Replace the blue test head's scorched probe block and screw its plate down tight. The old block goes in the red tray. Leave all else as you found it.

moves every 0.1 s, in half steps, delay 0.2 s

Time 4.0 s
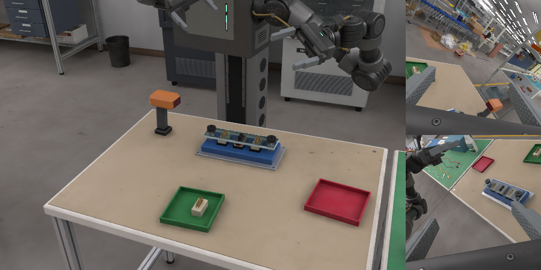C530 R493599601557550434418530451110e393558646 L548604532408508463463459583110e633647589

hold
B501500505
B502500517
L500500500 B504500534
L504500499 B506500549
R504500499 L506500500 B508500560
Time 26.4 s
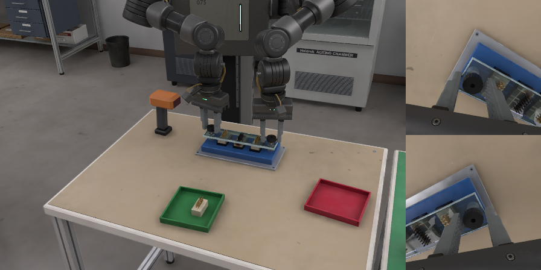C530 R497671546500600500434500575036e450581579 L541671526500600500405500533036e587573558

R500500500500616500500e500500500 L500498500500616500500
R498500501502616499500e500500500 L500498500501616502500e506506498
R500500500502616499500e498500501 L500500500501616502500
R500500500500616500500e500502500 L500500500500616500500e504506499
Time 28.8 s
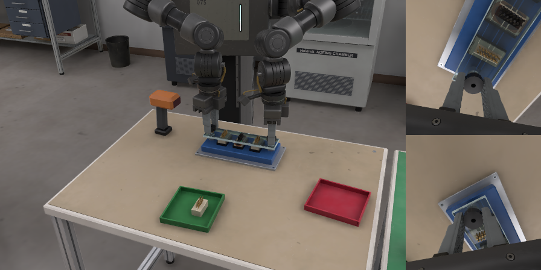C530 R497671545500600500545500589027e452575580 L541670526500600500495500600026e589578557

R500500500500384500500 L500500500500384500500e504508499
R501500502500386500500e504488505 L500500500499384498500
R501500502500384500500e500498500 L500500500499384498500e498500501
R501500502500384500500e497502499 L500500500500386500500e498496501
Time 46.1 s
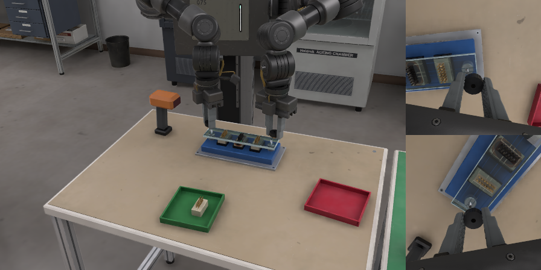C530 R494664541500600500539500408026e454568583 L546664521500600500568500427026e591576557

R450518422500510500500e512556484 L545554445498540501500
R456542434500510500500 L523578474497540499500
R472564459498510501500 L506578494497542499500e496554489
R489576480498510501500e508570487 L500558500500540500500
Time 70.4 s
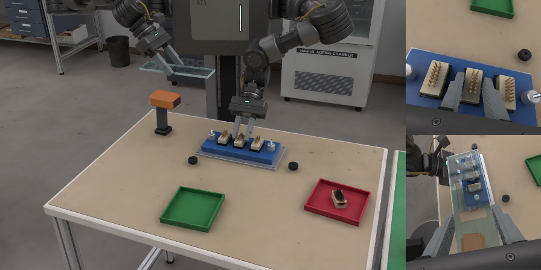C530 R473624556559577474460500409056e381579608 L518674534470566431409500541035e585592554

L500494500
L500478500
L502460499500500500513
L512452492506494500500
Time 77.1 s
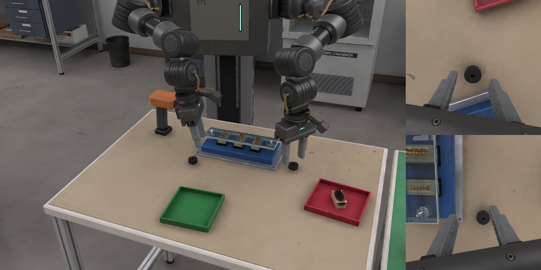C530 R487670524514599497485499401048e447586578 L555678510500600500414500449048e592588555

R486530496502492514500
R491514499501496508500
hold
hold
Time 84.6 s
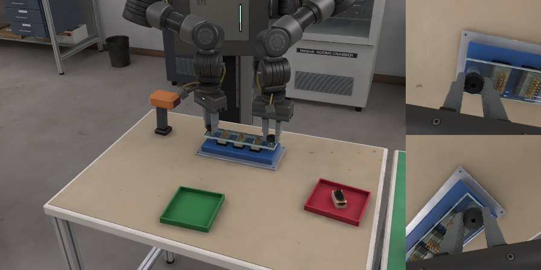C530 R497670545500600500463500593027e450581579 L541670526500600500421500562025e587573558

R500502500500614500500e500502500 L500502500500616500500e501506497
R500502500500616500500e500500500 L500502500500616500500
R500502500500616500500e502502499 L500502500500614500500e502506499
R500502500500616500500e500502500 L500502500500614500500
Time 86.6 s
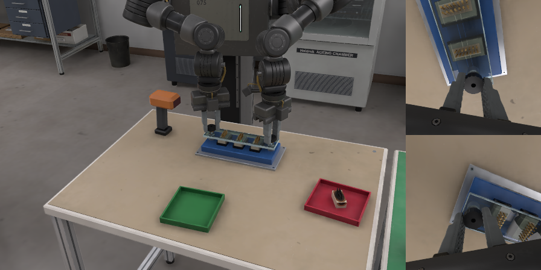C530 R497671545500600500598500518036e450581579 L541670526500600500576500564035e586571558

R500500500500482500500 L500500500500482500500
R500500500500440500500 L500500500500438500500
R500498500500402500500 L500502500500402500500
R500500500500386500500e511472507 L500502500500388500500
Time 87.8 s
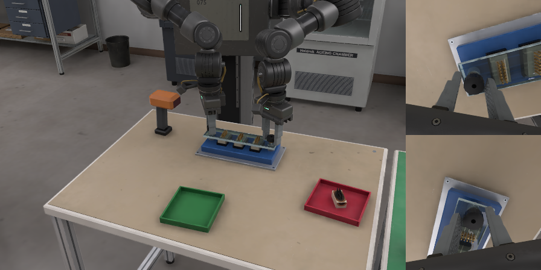C530 R497671546500600500466500594037e454571582 L541671526500600500424500565036e591581556

R500498500500384500500e498500501 L500500500500384500500e498498501
R500498500500386500500e500500500 L500498500500386500500
R500500500500386500500e500498500 L500498500500386500500e498498501
R500502500500384500500e498500501 L501500502502384499500
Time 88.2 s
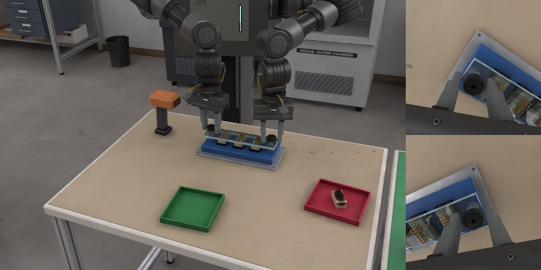C530 R497670545500600500408500538037e454571582 L541671525500600500401500487036e591581556

R501500502500382500500e497502499 L499500503502384499500e496498501
R501498502500384500500 L500500500500384500500e500500500
R500498500500386500500e501494502 L500500500500384500500e500498500
R500500500500386500500e496504499 L501498502500384500500e500500500
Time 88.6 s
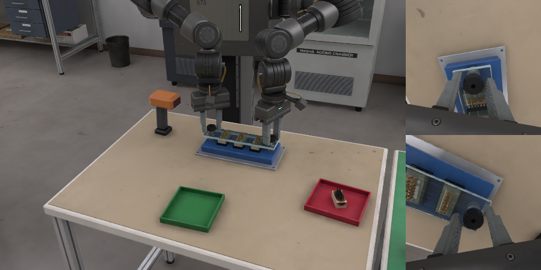C530 R497671546500600501410500457037e455571582 L541671526500600500443500418036e590580556

R500500500500384500500e495506497 L500500500500384500500e500502500
R500500500500384500500e498500501 L500500500500384500500e498498501
R500500500500384500500e498498501 L500500500500384500500
R498500501500384500500e500498500 L501498502500384500500e498500501
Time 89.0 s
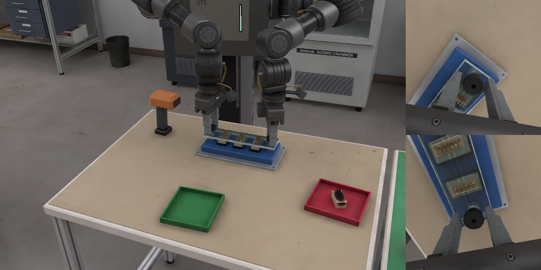C530 R497670545500600500470500405037e455571582 L541671525500600500522500402036e591580556

R500500500500382500500e501496502 L500498500502384499500
R500500500500384500500e501498502 L500500500502384499500e499508498
R500500500500400500500 L500500500500400500500
R500498500500446500500 L500500500500446500500
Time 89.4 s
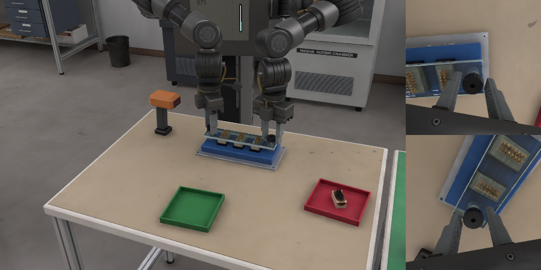C530 R497671545500600500551500414037e455571582 L541670526500600500587500451036e591582556

R501498502500482500500 L501500502500482500500
hold
R500500500500500500463 L498498501500500500464
hold
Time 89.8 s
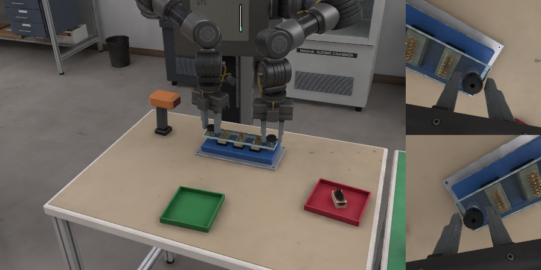C530 R497671546500600500578500437037e455570582 L542670526500600500599500484036e591583556

hold
L500500500
hold
hold
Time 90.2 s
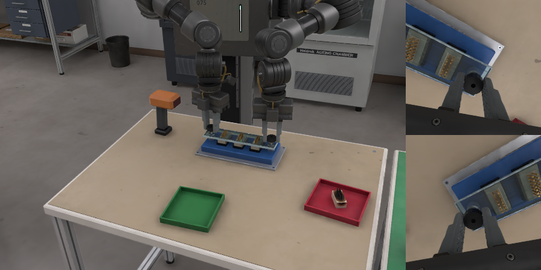C530 R497671546500600500578500437027e456570582 L541670526500600500599500484026e591583556

R500500500500518500500 L500500500500518500500
R500500500500560500500 L500500500500560500500
R500500500500598500500 L500500500500598500500
R500500500500614500500 L500500500500614500500e493476504
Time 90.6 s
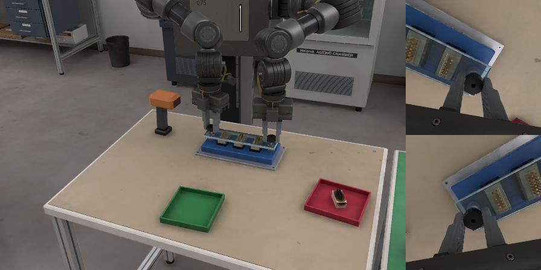C530 R497671546500600500571500430026e455571582 L541670526500600500597500474025e591582556

R498500501500616500500 L500500500498616501500
R498500501500614500500 L500500500500614500500
R498500501500616500500 L500500500500616500500e491478505
R498500501500616500500 L500500500500616500500
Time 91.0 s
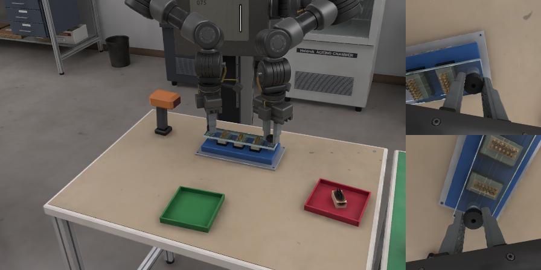C530 R497671545500600500499500400026e452577580 L541670526500600500549500413025e589578557

R498500501500616500500e492522494 L500500500500616500500
R498500501500616500500e495510497 L500500500500616500500e499490503
R501500502500614500500e498498501 L500500500500614500500
R501500502500614500500e498500501 L500500500501614502500e504500501
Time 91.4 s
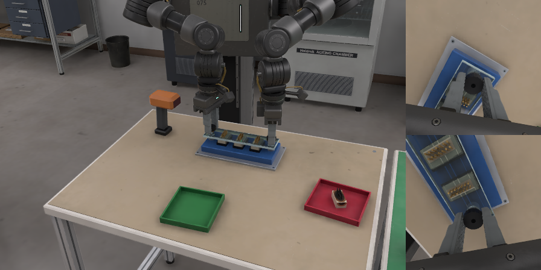C530 R497671545500600500425500434026e450581579 L541670526500600500468500405025e587574558

R501500502500614500500e498500501 L500500500501616502500
R501500502500614500500e498498501 L500500500500616500500e504504499
R501500502500614500500e498498501 L500500500500614500500
R501500502500616500500e498498501 L500500500501616502500e506506498
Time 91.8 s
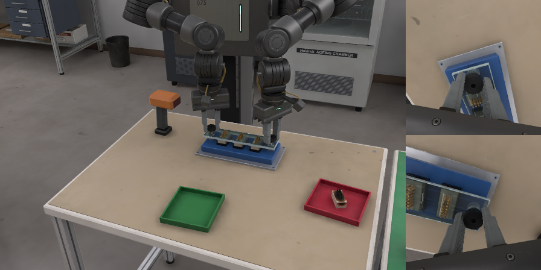C530 R497671545500600500401500510026e450581579 L541670526500600500408500460025e587573558

R501500502500616500500e500502500 L500500500501616502500
R501500502500618500500e498500501 L500500500501616502500e504504499
R501500502500616500500e500500500 L500500500501616502500
R501500502500616500500e500500500 L500500500501618502500e504504499
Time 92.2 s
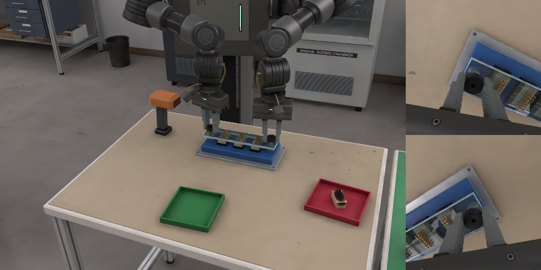C530 R497671545500600500441500581026e450581579 L541670526501600500408501540025e587573558

R500500500500616500500e498500501 L500500500501618502500
R500500500500616500500e500500500 L500500500501616502500e504506499
R500500500500616500500e498500501 L500500500500614500500
R500500500500614500500e500498500 L500500500500614500500e500500500
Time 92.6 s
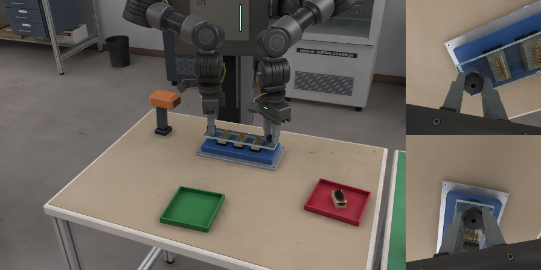C530 R497671545500600500520500598026e450582579 L541670526500600500469500595025e587573558

R500500500500616500500e500500500 L500500500500616500500
R500500500500616500500e500502500 L500500500502616499500e496494501
R500500500500598500500e500500500 L500500500502598499500
R500500500500556500500 L500500500500556500500
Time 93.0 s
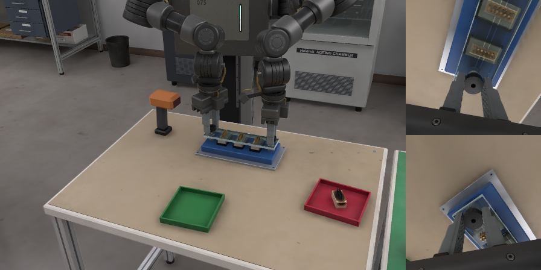C530 R497671546500600500586500551026e450582579 L541671526500600500549500587025e587572558

hold
R500500500500502500500 L500500500500502500500
hold
R500500500500500500510 L500500500500500500511
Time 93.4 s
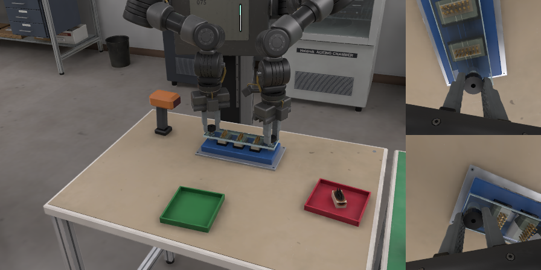C530 R497671546500600500598500519026e450582579 L541671526500600500576500565025e586572558

hold
hold
hold
R500500500500498500500 L500500500500498500500
R500498500500462500500 L500500500500464500500
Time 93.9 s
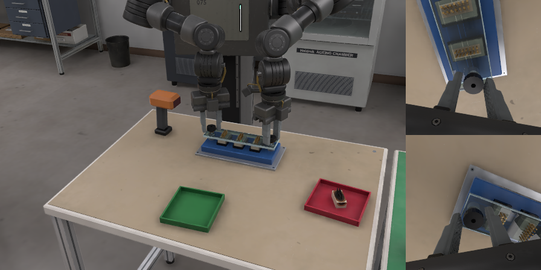C530 R497671545500600500598500519036e450582579 L541671526500600500576500565036e586572558

R500498500500418500500 L500500500500418500500
R500500500500392500500e509472508 L500500500500392500500
R501502502500386500500 L500500500500386500500
R500498500500386500500 L501500502500386500500
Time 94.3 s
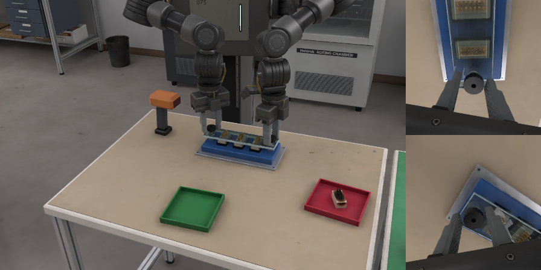C530 R497671545500600500584500554036e451579579 L541671526500600500546500589036e588575557

R500498500500384500500e511470509 L500498500500384500500
R500500500500384500500 L500500500500384500500
R500500500500384500500 L500500500500384500500
R500500500500386500500e501492504 L500500500500384500500e502508499
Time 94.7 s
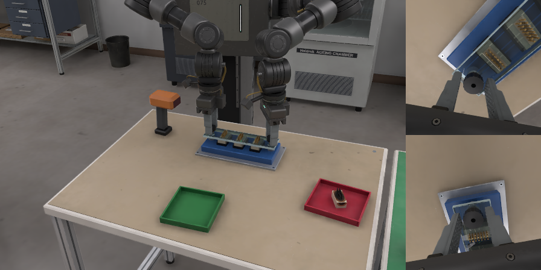C530 R497671545500600500517500599036e454573581 L541670526500600500466500594036e590580556

R500498500499386498500e496498501 L500500500500384500500e498496501
R498500501499386498500e496500499 L498500501500386500500
R498500501500384500500e500498500 L499498503500384500500e498498501
R500500500500384500500e502500499 L501500502500384500500
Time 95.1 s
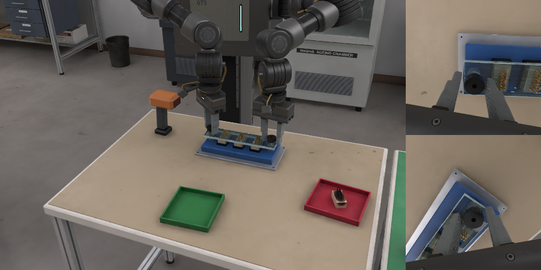C530 R497671545500600500439500579036e454571582 L542671526500600500408500538036e591581556

R503500501500384500500e500502500 L500500500500384500500e496496499
R500500500500384500500e500500500 L500500500502384499500
R498500501500384500500e503498501 L500498500502384499500e496494501
R500498500500384500500e500500500 L500500500500384500500e498496501
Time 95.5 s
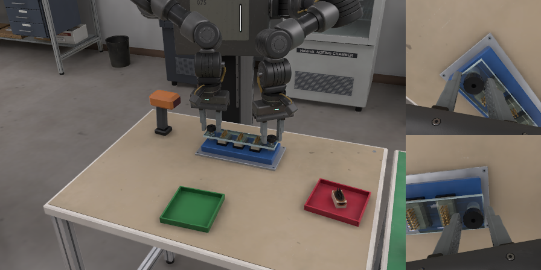C530 R498671546500600500400500508036e454571582 L541671526500600500410500457036e591581556

R501500502500384500500e497504499 L500500500499386498500e500500500
R500500500500384500500e497502499 L500500500500384500500e500500500
R498500501500384500500e501496502 L500500500500384500500
R500500500500384500500e501498502 L501500502500386500500e500498500
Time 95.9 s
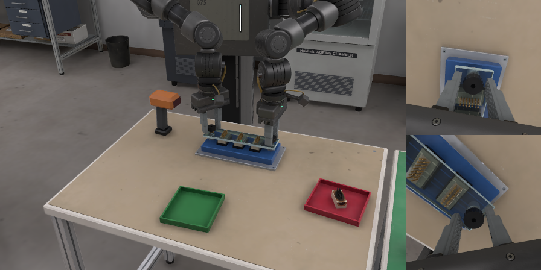C530 R497671546500600501434500424036e454572582 L541671526500600500481500402036e590581556

R500500500500384500500e500500500 L501500502500384500500
R500500500500384500500e500500500 L500498500500384500500e498496501
R500500500500384500500e498500501 L500500500500384500500e498500501
R501500502500384500500e501498502 L498500501500384500500
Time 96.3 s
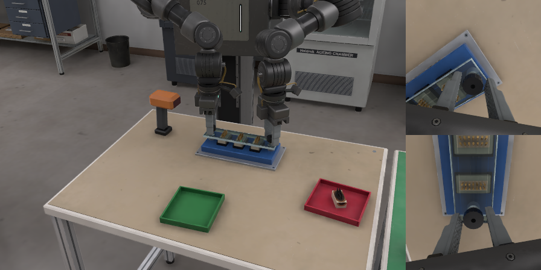C530 R497671545500600500501500400036e455571582 L541671526500600500551500414036e591581556

R500498500500388500500e501496502 L498498501500388500500e499504498
R500498500500422500500 L500500500500422500500e498494501
R500500500500466500500 L500500500500466500500
hold
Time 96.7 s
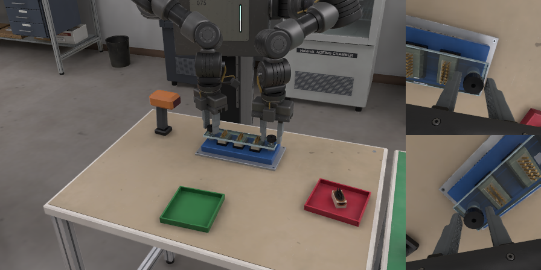C530 R497671545500600500572500431036e455571582 L541671525500600500597500476036e590581556

R500500500500500500464 L500498500500500500464
hold
hold
L501500502
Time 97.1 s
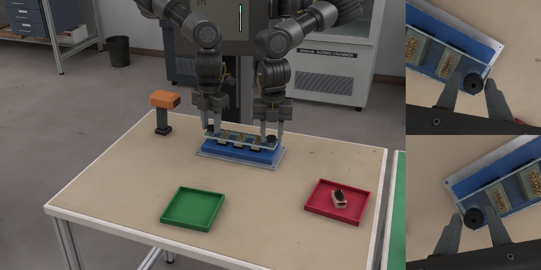C530 R497671545500600500577500437035e455571582 L541671525500600500599500484036e590581556

hold
hold
R500498500500504500500 L501500502500502500500
R500498500500538500500 L501500502500536500500
R500500500500582500500 L501500502500582500500
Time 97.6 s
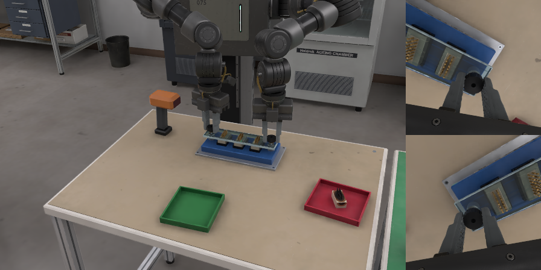C530 R497671545500600500577500437026e455571582 L541671526500600500599500483026e590581556

R500500500500608500500 L501500502500610500500e493478504
R500498500500614500500 L501500502500616500500
R500498500500616500500 L501500502500618500500
R500500500500616500500 L503500501500616500500e487478504
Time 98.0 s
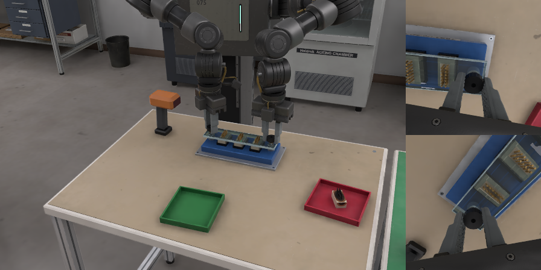C530 R497671545500600500530500404026e452576580 L541671526500600500574500432026e589577557

R500500500500616500500 L503500501500616500500
R500500500499614498500e488520495 L502500499500614500500e494492502
R500500500499614498500e493506498 L502500499500616500500
R500498500500614500500e498500501 L502500499500616500500e499502498
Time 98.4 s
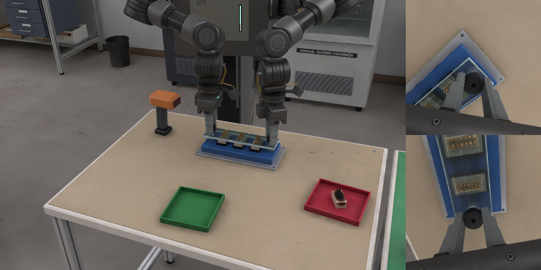C530 R497671545500600500449500414026e450581579 L541671526500600500499500400026e588574558

R500498500500616500500e502500499 L502500499500616500500
R500500500500616500500e500500500 L502500499500614500500e502504499
R500500500500616500500e500500500 L502500499498616501500e502504499
R500500500500616500500e500500500 L502500499498616501500e502504499
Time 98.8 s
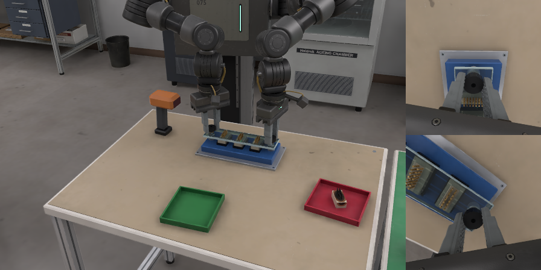C530 R497671545500600500402500479026e450581579 L541671526500600500426500433026e587573558

R500500500500616500500e500498500 L501500497498616501500e500500500
R500498500500618500500e500502500 L501500497498618501500e502502499
R500498500500616500500e500500500 L499500498498616501500
R500500500500616500500e498500501 L499500498500616500500e502500499
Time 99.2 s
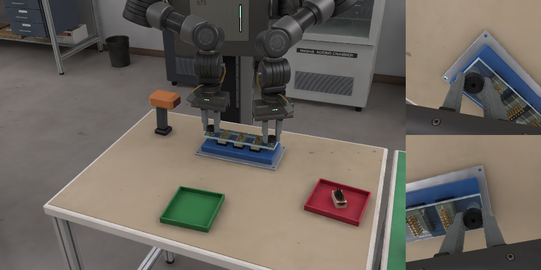C530 R497671545500600500419500559026e450581579 L541671526500600500401500510026e587574558

R500500500500616500500e500500500 L499500498500616500500
R500500500500616500500e498498501 L499500498501616502500e504504499
R500500500499616498500e498500501 L499500498501616502500e504504499
R500498500500614500500e498498501 L500500500501616502500e502504499
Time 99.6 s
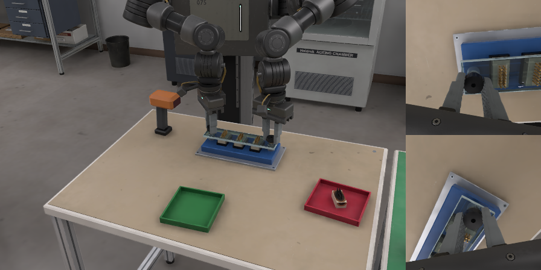C530 R497671545500600500489500599026e450582579 L541671526500600500441500581026e587573558

R500500500500614500500e498500501 L500500500500616500500e500500500
R500500500500616500500e500500500 L500500500500616500500e500502500
R500498500500618500500e500500500 L500500500500616500500
R500498500500614500500e498500501 L498500501500612500500
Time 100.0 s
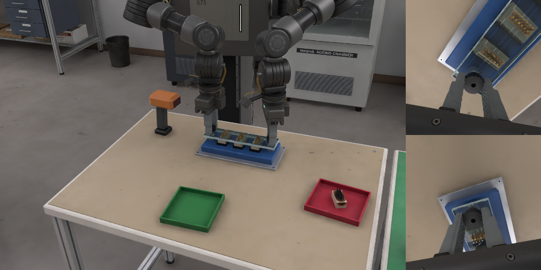C530 R497671545500600500566500576026e450582579 L542671526500600500520500598026e587574558

R500498500500578500500 L498500501500580500500
R500498500500534500500
L500500500500508500500
hold
